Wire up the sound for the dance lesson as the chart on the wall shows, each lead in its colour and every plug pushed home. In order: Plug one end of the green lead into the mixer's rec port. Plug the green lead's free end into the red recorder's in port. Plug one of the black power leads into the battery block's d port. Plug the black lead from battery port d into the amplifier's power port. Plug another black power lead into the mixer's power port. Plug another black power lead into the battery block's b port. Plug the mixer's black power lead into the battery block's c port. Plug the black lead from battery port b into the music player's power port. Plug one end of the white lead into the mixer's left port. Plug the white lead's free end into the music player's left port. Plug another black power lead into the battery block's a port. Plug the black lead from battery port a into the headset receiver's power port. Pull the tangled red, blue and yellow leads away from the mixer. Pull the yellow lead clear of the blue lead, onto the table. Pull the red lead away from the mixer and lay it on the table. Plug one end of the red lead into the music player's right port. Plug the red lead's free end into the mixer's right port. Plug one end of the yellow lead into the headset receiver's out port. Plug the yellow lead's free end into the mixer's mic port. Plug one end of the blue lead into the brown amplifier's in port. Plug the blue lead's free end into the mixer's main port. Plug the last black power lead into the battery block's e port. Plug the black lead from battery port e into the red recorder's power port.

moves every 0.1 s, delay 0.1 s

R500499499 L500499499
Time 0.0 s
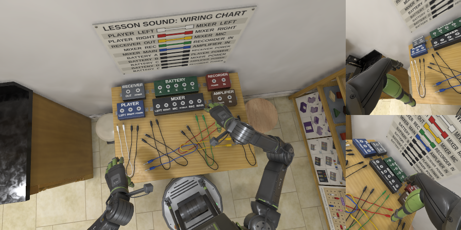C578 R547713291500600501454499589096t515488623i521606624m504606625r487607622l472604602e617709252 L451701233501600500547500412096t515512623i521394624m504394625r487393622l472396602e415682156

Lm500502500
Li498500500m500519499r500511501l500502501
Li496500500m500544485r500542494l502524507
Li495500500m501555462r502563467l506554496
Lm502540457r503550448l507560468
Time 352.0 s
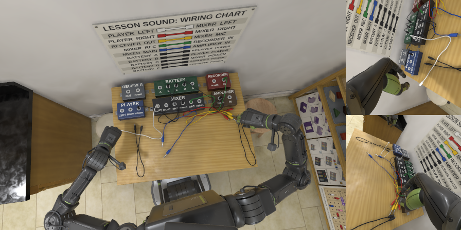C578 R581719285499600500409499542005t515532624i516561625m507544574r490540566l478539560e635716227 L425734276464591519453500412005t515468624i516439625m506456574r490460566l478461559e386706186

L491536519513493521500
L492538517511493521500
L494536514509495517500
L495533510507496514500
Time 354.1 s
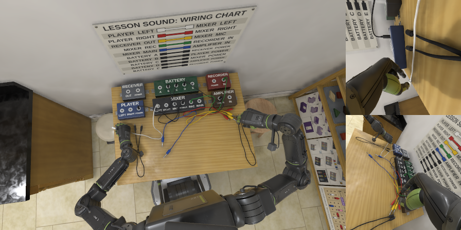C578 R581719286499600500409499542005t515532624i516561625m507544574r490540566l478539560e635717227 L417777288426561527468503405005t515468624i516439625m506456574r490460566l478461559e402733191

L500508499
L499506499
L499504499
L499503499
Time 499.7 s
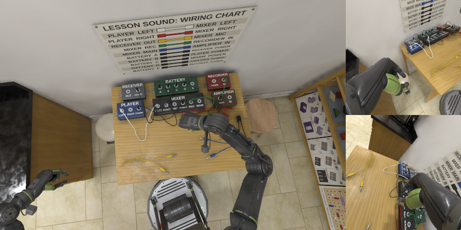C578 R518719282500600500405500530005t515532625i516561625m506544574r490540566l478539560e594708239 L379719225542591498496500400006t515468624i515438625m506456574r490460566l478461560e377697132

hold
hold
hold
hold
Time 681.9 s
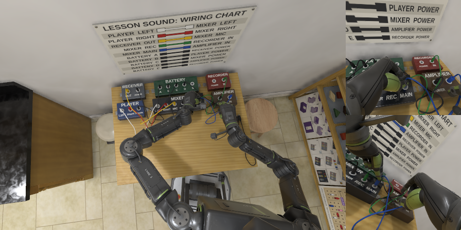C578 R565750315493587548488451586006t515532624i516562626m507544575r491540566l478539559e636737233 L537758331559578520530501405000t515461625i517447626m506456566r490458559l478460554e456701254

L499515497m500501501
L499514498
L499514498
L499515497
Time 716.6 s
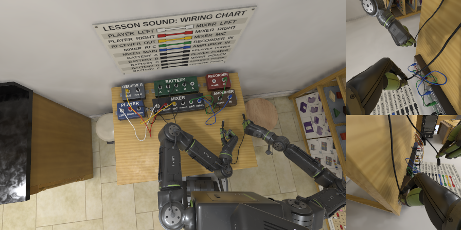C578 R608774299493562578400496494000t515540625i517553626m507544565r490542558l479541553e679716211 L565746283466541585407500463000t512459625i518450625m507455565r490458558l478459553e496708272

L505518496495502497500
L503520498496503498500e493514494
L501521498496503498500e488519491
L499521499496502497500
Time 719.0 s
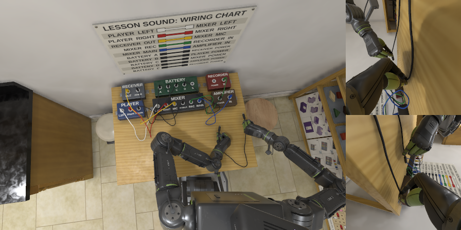C578 R608774299493562578400496494000t515540625i517553626m507544565r490542558l479541553e679716211 L568781282481561577404504473000t511459625i517450625m507456564r490457557l478459552e486724263

Lt504504499i499494500m500501507r500502506l501501505
Lt504509499i498486501m500501508r500503505l500501503
L498501499500500501500t504508499i498486500m500500506r500503504
Lt502506500i498488500r500501503l500500502
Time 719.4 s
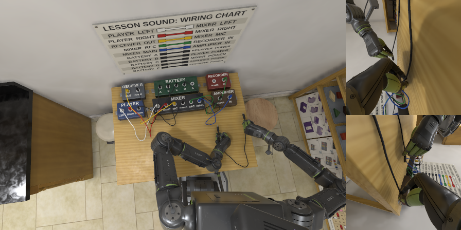C578 R608774299493562578400496494000t515540625i517553626m507544565r490542558l479541553e679716211 L568781282481561577404504473000t514465624i516443625m507457572r490460563l479460556e486724263

L499500499
Lt502504501i500497500
Li500502500r500499501l500500502
hold
L497500497t503503500i500503500
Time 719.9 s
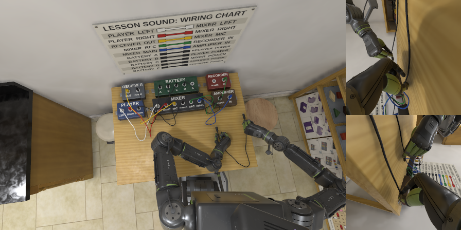C578 R608774299493562578400496494000t515540625i517553626m507544565r490542558l479541553e679716211 L568781282481561577404503473007t514468624i515435625m507457574r490460565l479460558e487724263

L497501496t502497500i500504500l500501501
hold
Li501505500
L498501498499500500500t502496501i501506500
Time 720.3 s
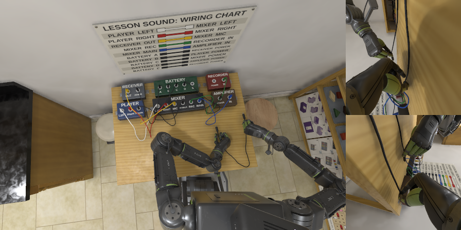C578 R608774299493562578400496494000t515540625i517553626m507544565r490542558l479541553e679716211 L567781281481561577404503473005t514467624i515437626m507457574r490460566l478461560e486724263

Lt501496500i501507499
Lt501495500i501509499
Lt501494500i501509499
Lt501495500i501509499
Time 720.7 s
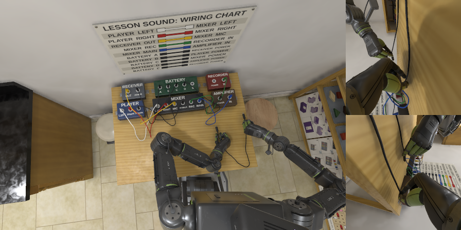C578 R608774299493562578400496494000t515540625i517553626m507544565r490542558l479541553e679716211 L567781281481561577404503473000t514463624i515440627m507457574r490460566l478461560e486724263

Lt501495500i502510498
Lt501494499i502510497
hold
Lt501497499i501508498
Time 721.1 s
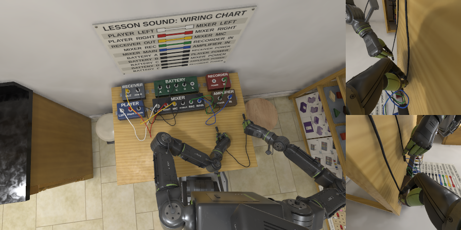C578 R608774299493562578400496494000t515540625i517553626m507544565r490542558l479541553e679716211 L567781281481561577404503473000t514460625i516444627m507457574r490460566l478461560e486724263

Lt501492497i502513496m500500498r500500499l501500498
Lt502488495i503518494m500500497r500500497
Lt502485494i503519493m500500497l501499497
Lm500500497r500500497
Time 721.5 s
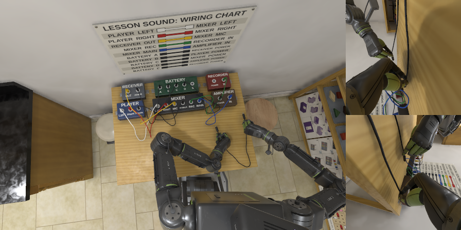C578 R608774299493562578400496494000t515540625i517553626m507544565r490542558l479541553e679716211 L567781281481561577404503473000t514460625i516444627m507457573r490460565l479461559e486724263

Lt502485495m500500497r500500497l501500497
Lm500500497r500500497l500500498
Lm500500497r500500497l500500498
Lm500500497r500500497l500500498
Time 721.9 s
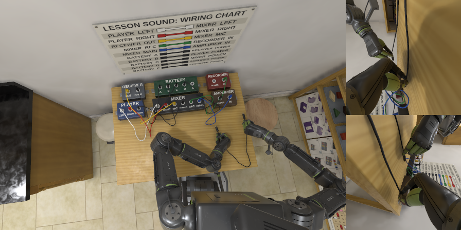C578 R608774299493562578400496494000t515540625i517553626m507544565r490542558l479541553e679716211 L567781281481561577404503473000t514459625i516444627m507456568r491460560l479461555e486724263

R499498500 L498500499t502484494i503520493m500500497l500499498
R499495500 L498497499m500500497r499499498l500499498
R498492499 L498493499l500499498
R498490499 L499489500t502485495i503517494m500499498
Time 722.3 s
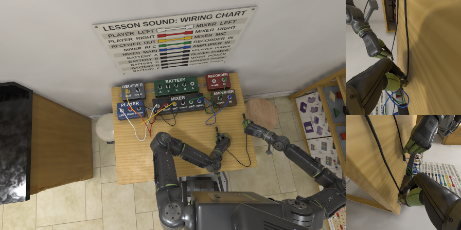C578 R608773299493562578400496494000t515540625i517553626m507544565r490542558l479541553e679716211 L567780281481562576404503473000t514460625i516446626m507456564r490460558l479460552e486724263

R499488499e503492502 L499486500t501489497i502513496r500499499l500499499
R498484499 L499481501t501491497i502511497r500498499
R497479501 L498476502501500500500m500500501r500498500e499486507
R496474502499501500500 L496469504r500499501l500500501e499482508
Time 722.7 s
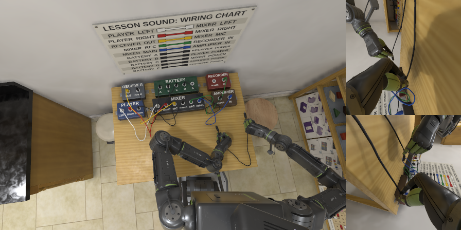C578 R608767299493562578400496494000t515540625i517553626m507544565r490542558l479541553e681713211 L567774281481562576404503473000t515461625i516446626m507455563r490458556l478458551e485721264

R496468504498502501500 L495462508502499501500m500500502e495480509
R493462507497502502500 L492455514503498501500e493474510
R490457512495503503500 L489451521503497501500e489469510
R486454517493505504500 L485452529504497502500e485465508
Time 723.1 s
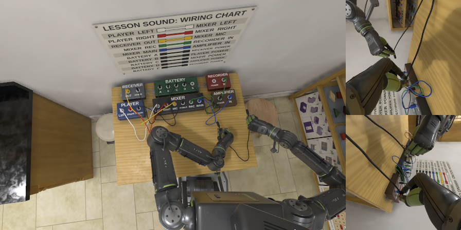C578 R606753302494565576400494497000t515540625i517553626m507544565r490542558l479541553e681710212 L564756286479559578404503472000t515461625i517446626m507456565r490457558l478459552e483712268

R483455521491507504500 L482457535506497503500e481467505
R481459525490508505500 L479463541508496503500e481469502
R479465528490509507500 L477471545508495503500t501489496i502512496e481475499
R477470530489509509500 L476477549508495503500t501490497i501511497m500500499e481480497
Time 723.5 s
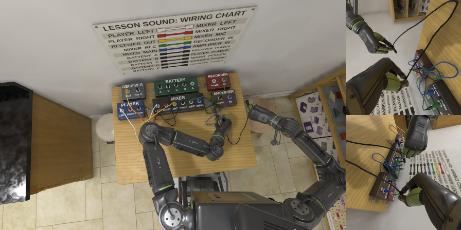C578 R599736312497574567401487510000t515540625i517553626m507544565r490542558l479541553e676713224 L556738303472551582406502467000t515461625i517446626m507455565r490457558l478459552e475698270

R477476531489510509500 L475484550508495504500t501488496i501512496e486484497
R476481531489510510500t501510497 L475490550508495504500t501487496i502513496r500500499
R476484532490511511500t501511497i501490497r499501499l500501499 L475494551509495504500t502486496i503515495m500500499l501500499
R476489532490511511500m500501499r499501498 L474499551509495504500t502485495i503517494
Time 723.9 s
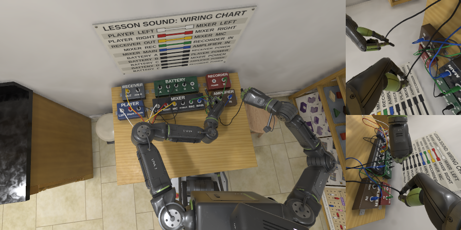C578 R589727326494584554407476528000t515540625i517553626m507544565r490542558l479541553e664716242 L545732326463539584409501459000t515461625i517446626m507455564r490457557l478459552e469691269

R476494533491511511500 L475503550508495504500t501483494i502518493r500499499e500501500
R476498533492511512500t501513496i501488496m500501498 L477507546507496504500t501482494i502519493
R477503533493511513500t502515495i502487495l500500499 L481509539506497504500m500499499
R477507532494511514500t502516494i502485494 L485512528505497503500t502483494
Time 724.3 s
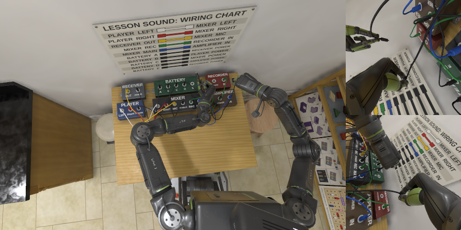C578 R579725341487589543419466547000t514540625i516552626m507545563r489543557l478541552e650717254 L534733347454527585412500453000t514460625i516445626m507455563r490457556l479459551e468691269

R478512531494511514500t503518493i503483493 L490508518502497501500
R479517529495510513500 L496501508496497498500t502485495i503517494
R482521526497509512500r500501499 L500494503491495495500t502486495i503516494
R486524519498507509500 L501493501488493492500t501491497i501511497e507487504
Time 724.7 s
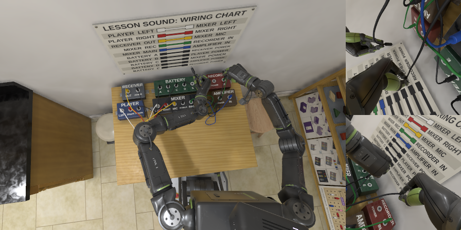C578 R569731354475589537435456562000t513541625i516553626m507545563r490543556l478541551e636719260 L530736355450529582415499448000t515460625i517446626m507454563r490457556l479459551e470694269

R491525513499506506500t503517494 L500495501485490489500m500501501
R495522508500504504500 L499495503482488486500t501490497i501511497r500501501l500500501
R497518504t503515495i503485495 L498497503480487484500t501490497
R499514501501501501500t502511497i501490497 L497496504479486482500t501489496i502512496m500500501
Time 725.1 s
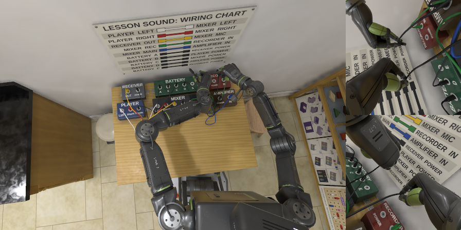C578 R565741360469588537443452567000t514541625i517552626m507545563r490543556l478541551e628723261 L530735355446556563424500435000t515461625i516445626m507455563r490457557l478459552e473689271

R500509499t501509497i500492497 L497498504479485479500t501491497i501512496
R500504498t501510497m500499501r500499501l501500501 L497500503480485478500
L496502503481485477500m500500501
Rm500499502r500499502 L495503504483485475500
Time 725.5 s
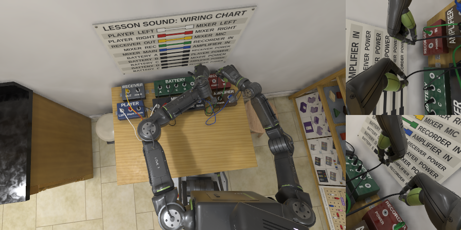C578 R564745361469587538444451567000t513541625i516553626m507545563r490543556l478541551e627725260 L529736356459586530440500420000t514460625i516445627m507455564r490458557l478459552e476687272

Rl500500501 L494504504484485474500
L493505503486485474500e500508500
L494506502488485473500
L494507502489485472500
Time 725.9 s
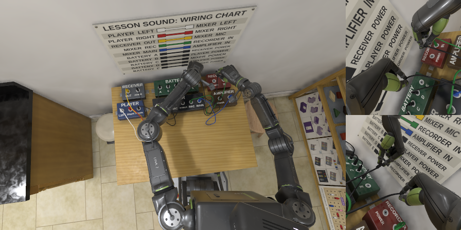C578 R564745361469587538444451567000t513541625i516553626m507544565r490542558l478541552e627725260 L528739357493600503460500409000t514460625i516445627m507455565r490458557l478459552e476690272

L493510501490485472500
L494512501492486473500
L494513500495487475500
L496514499497489478500
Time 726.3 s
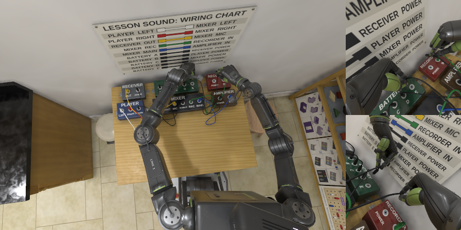C578 R564745361469587538444451567000t513541625i516553626m507544565r490542558l478541552e627725260 L527744358535593493480500402000t515460625i516445627m507455565r490458557l478459552e472699269

L497514499498491482500
L498513499498493486500
L498513499499495490500
L499512498500497495500
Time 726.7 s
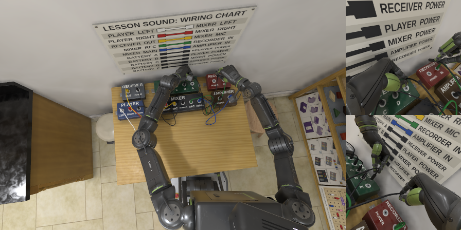C578 R564745361469587538444451567000t513541625i516553626m507544565r490542558l478541552e627725260 L526750359558581496493500400000t515460625i516445627m507455565r490458557l478459552e468708265

L500509498500498497500
hold
L501500498
hold
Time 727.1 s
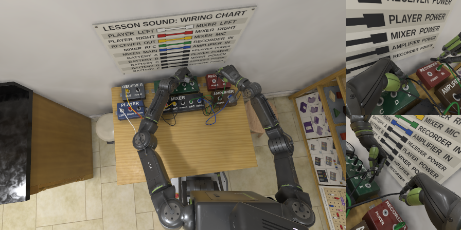C578 R564745361469587538444451567000t513541625i516553626m507544565r490542558l478541552e627725260 L526753359562578497495500400000t515460625i516445627m507455565r490458557l478459552e468712264

hold
hold
hold
R502498498 L502498498
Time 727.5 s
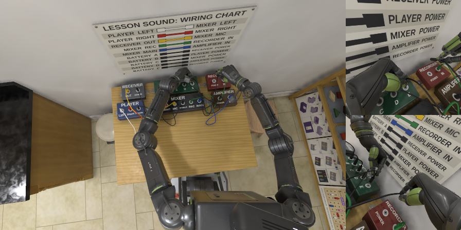C578 R564745361469587538444451567000t513541625i516553626m507544565r490542558l478541552e627725260 L526753359562579497495500400000t515460625i516445627m507455565r490458557l478459552e468712264

L503498497
hold
hold
hold
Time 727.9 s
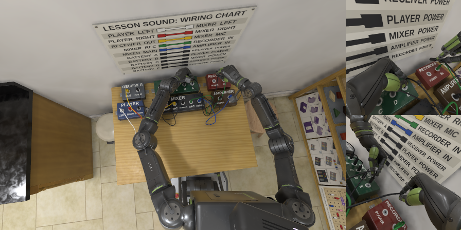C578 R565745360469587538444451567000t513541625i516553626m507544565r490542558l478541552e627725260 L527753358562579497495500400000t515460625i516445627m507455565r490458557l478459552e468712264

hold
R498499493499504500500 L500499499
R495499486499508500500 L500500499
R492499481500512500500
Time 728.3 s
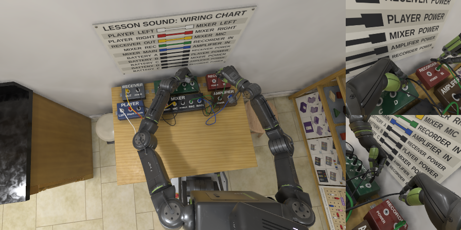C578 R564745359471588538447452570000t513541625i516553626m507544565r490542558l478541552e627726259 L526753359562579497495500400000t515460625i516445627m507455565r490458557l478459552e468712264

R490498477500515500500t503511497i502489497
R487498473500518500500t503510497i502490497 L500499498
R487498471500521500500t503511496i502488496m500501499r500500499e479525482
R488498472500520500500t503513495i502487495r500501498l501500499e482517487 L500500499
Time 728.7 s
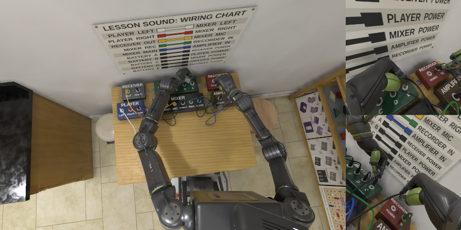C578 R560745349481588544465452580000t514540625i517553626m507544565r490542558l478541552e624737252 L526754358562579497495500400000t515460625i516445627m507455565r490458557l478459552e469712264

R490498476500518500500t503515495i502486495m500501498e485510493 L501500499
R492498481500514500500t503517494i503485494l500500499e489504497
R494498485500510500500t503518494i503483494e490503498
R497499491500505500500 L501499499
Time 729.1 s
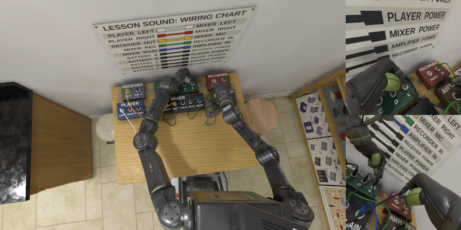C578 R556745340492587548486451586000t516540625i520552626m507545563r490543556l478541551e618742248 L526754359562579497495500400000t515460625i516445627m507455565r490458557l478459552e469712264

R499500497500502499500t499513495i495489495
R501499499t501506498i492497499
Rt503501501i496499500m500499501r500500501l501500501
R501499499t506503501i499497499
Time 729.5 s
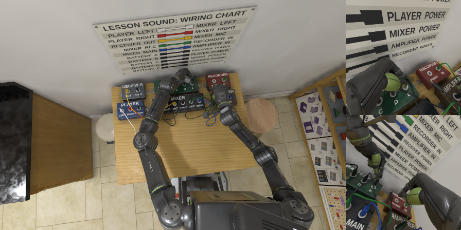C578 R556745339494587548488451586000t509549622i519545624m507545563r490543556l478541551e616743247 L526755359562579497495500400000t515460625i516445627m507455565r490458557l478459552e469712264

Rt507505499i500494497r499500500l501500500
Rt507496502i499505502m500500501r500499500l500500501
Rt507495502m500499505r500498504l501499503
Rt508503499i500498499
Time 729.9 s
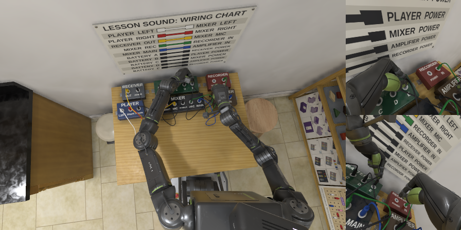C578 R556745339494587548488451587000t508548623i518546624m507545564r490542557l478541552e616743247 L526754359562579497495500400000t515460625i516445627m507455565r490458557l478459552e469712264

Rt507496501i499504501m500499506r500499504l501499504
Rm500499505r500499504l500499504
Rt507496501i500506502m500500504
Rt506496501i500506502m500500503r500500503l500499502
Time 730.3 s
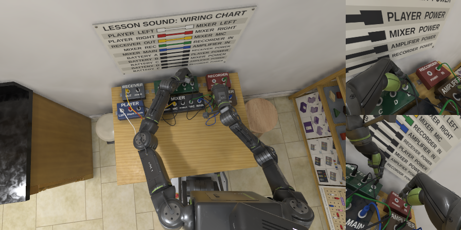C578 R556745339494587548488451587000t508546622i518545624m507543571r490540563l479539557e616743247 L526754359562579497495500400000t515460625i516445627m507455565r490458557l478459552e469712264

hold
Rt505497502i500506502l500500501
Rt505498502
Rt505497501i501506502
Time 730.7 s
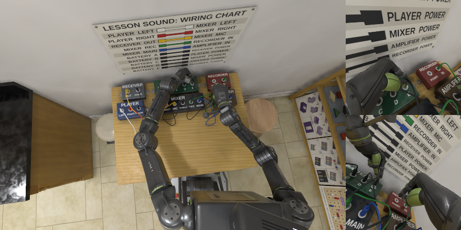C578 R556745339494587548488451587000t508546622i519545624m507544573r490540565l478539559e616743247 L526754359562579497495500400000t515460625i516445627m507455565r490458557l478459552e469712264

Rt504496501i500507502
Rt504495501i500507502m500500501
Rt504497501i501505502
Rt504498501i501505502m499500500
Ri501505502m500500499r500500499l501500499
Rm500500498
hold
Rt503497501r500500499l500500499
hold
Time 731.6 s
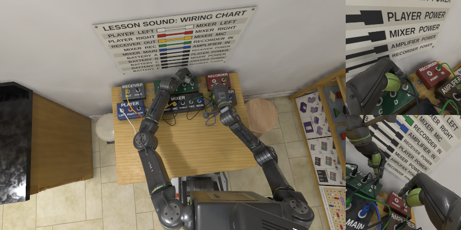C578 R556745339494587548488451587000t509546621i520546624m506544572r490540564l479539558e616743247 L526754359562579497495500400000t515460625i516445627m507455565r490458557l478459552e469712264

hold
Rt502498501i501504502m500500499
Rr500500499
Rt502499500i501503501m500500498l500501499
Rm500500498r500501498l500501498
Rm500500498r500501498 L502499498
L503500498
